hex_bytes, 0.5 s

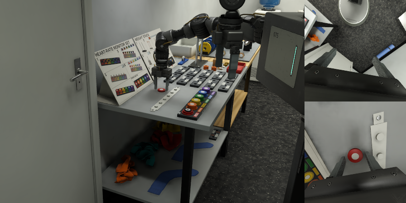R 63 635 1721, 0 100 -1, 92 -1 -40, 60. L 225 272 911, 0 100 0, 11 0 -99, 110. Base. Camera 656, 1 39 92, 100 -2 0

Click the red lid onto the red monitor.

7FE7F9831800800800751800800800800800800000800800800
